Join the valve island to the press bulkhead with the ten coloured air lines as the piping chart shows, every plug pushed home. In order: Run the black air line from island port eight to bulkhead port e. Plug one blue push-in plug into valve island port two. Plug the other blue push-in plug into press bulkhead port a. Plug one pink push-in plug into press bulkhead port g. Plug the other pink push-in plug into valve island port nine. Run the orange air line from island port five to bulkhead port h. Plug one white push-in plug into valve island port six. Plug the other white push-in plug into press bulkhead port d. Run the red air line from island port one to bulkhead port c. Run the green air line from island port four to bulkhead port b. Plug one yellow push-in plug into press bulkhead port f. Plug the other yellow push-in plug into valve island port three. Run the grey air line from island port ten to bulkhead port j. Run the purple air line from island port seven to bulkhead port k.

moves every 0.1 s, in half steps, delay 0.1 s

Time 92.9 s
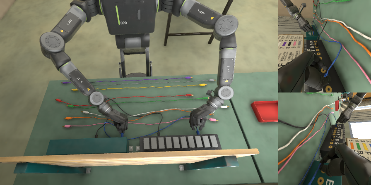C560 R470689298505571429600498506000t521540625i522552626m507544564r490541558l478540552e398612375 L569689303499569428600502501009t515471624i515436625m507457574r490460566l479461560e597613399

R495494474m500501498r500501498l500501499
R495496474l500501499
R497498474r500501499
R497502480r500502499
R495502480
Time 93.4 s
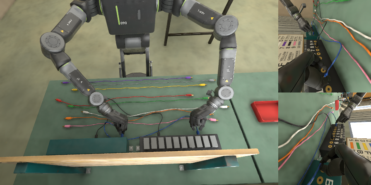C560 R470689297505570429600498505000t521540625i522552626m507545563r490541556l478541551e398612374 L569689303499569428600502501009t515471624i515436625m507457574r490460566l479461560e597613399

R493500480
hold
R493498480
Rt496516494
hold
